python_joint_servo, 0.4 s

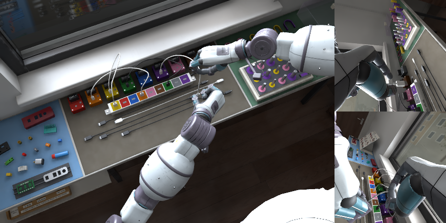R joints 101 66 -108 113 119 -21 -41, 620 -169 270, 16 31 -94, 44 83 35, 0, tips 24 49 134, 28 65 136, 9 56 79. L joints 33 14 -52 122 5 -67 -31, 565 -154 197, 73 7 -68, -18 98 -9, 8, tips 21 -38 153, 24 -78 155, 8 -55 93. Torso joints 557. Base. Camera 148 151 1299, 34 -14 -93, -39 -92 0
right.servo_j([1.758, 1.148, -1.883, 1.970, 2.069, -0.374, -0.709])
right.gripper.move(0.000)
right.move_thumb(0.024, 0.049, 0.134)
right.move_index(0.028, 0.065, 0.136)
right.move_middle(0.009, 0.056, 0.079)
left.servo_j([0.572, 0.238, -0.903, 2.125, 0.084, -1.165, -0.535])
left.gripper.move(0.008)
left.move_thumb(0.021, -0.038, 0.153)
left.move_index(0.024, -0.078, 0.155)
left.move_middle(0.008, -0.055, 0.093)
torso.move(0.557)
base.move(0.000, 0.000, 0.000)

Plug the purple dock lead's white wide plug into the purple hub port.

right.move_thumb(0.025, 0.061, 0.127)
right.move_index(0.030, 0.055, 0.130)
right.move_middle(0.009, 0.055, 0.079)
left.servo_j([0.580, 0.242, -0.897, 2.098, 0.097, -1.139, -0.540])
left.gripper.move(0.000)
left.move_thumb(0.022, -0.046, 0.153)
left.move_index(0.025, -0.071, 0.155)
